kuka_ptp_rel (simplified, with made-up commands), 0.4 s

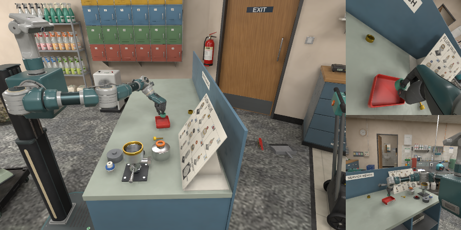R joints 85 -16 -95 54 48 -89 88, 619 203 83, 3 -12 -99, 95 -29 6, 0, tips 15 37 124, 17 52 125, 6 45 63, -10 43 56, -22 42 51. Torso joints 693. Base. Camera 701 -906 648, -1 89 -46, 100 0 -1

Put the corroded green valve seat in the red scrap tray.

PTP_REL {A1 -2.00, A2 -2.46, A3 0.07, A4 -6.30, A5 0.45, A6 2.15, A7 -3.25}
GRIP(0.1)
